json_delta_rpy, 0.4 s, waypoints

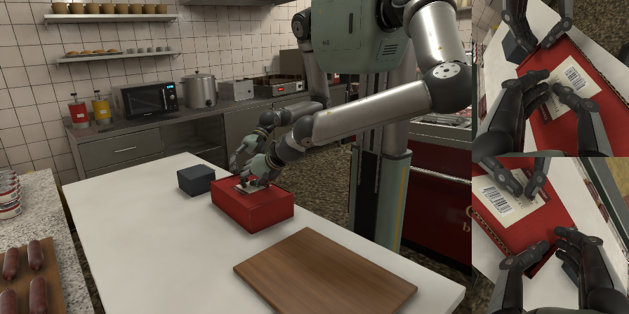R 501 -65 957, 73 30 -62, 68 -41 60, 9, tips 0 -11 142, 23 15 147, 0 15 147, -23 15 147. L 512 39 960, 17 -75 -64, -72 35 -59, 4, tips 0 12 145, 23 -10 147, 0 -10 146, -23 -8 146. Base. Camera 885 822 1354, -37 -87 -33, -91 41 -8

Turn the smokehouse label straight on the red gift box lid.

{"right": {"position": {"x": 0.8, "y": -1.4, "z": -4.5}, "rotation": {"roll": -0.3, "pitch": 0.3, "yaw": 0.0}, "grip": 0.15, "thumb": {"thumb_x": 0.0, "thumb_y": -10.6, "thumb_z": 5.4}, "index": {"index_x": 0.0, "index_y": 0.3, "index_z": 0.0}, "middle": {"middle_x": 0.0, "middle_y": 0.1, "middle_z": 0.0}, "ring": {"ring_x": 0.0, "ring_y": -0.5, "ring_z": 0.0}}, "left": {"position": {"x": -29.5, "y": -23.4, "z": -5.7}, "rotation": {"roll": 0.2, "pitch": 0.6, "yaw": -0.1}, "grip": 0.15, "thumb": {"thumb_x": 0.0, "thumb_y": 14.8, "thumb_z": 4.5}, "index": {"index_x": 0.0, "index_y": 0.1, "index_z": 0.0}, "middle": {"middle_x": 0.0, "middle_y": -0.1, "middle_z": 0.0}, "ring": {"ring_x": 0.0, "ring_y": -1.5, "ring_z": 0.2}}}
